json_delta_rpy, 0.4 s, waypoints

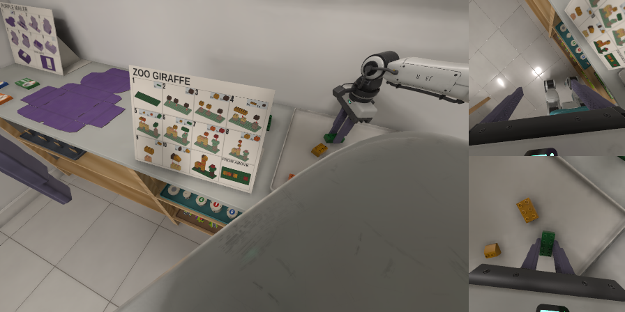R 275 -630 26, 0 0 -100, 82 -57 0, 31. L 346 138 295, 0 0 -100, 0 -100 0, 128. Base. Head -37 52. Camera 130 -46 499, 49 -37 -78, -60 -80 0

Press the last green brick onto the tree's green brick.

{"right": {"position": {"x": 2.8, "y": 1.4, "z": 9.4}, "rotation": {"roll": 0.0, "pitch": 0.0, "yaw": -0.3}, "grip": 0.16}, "head": {"pan": 0.1, "tilt": 0.0}}
